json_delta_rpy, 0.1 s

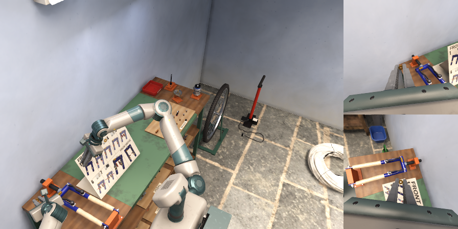R 646 -96 285, 31 29 -91, 90 -40 18, 14. L 662 205 321, 79 -24 -56, -29 -96 0, 14. Base. Camera -181 647 1568, 31 -69 -66, -89 -46 6

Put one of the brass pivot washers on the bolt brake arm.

{"right": {"position": {"x": -2.2, "y": 13.0, "z": -7.2}, "rotation": {"roll": -3.9, "pitch": 2.6, "yaw": 5.7}, "grip": 0.08}, "left": {"position": {"x": 0.0, "y": 0.4, "z": -0.1}, "grip": 0.08}}
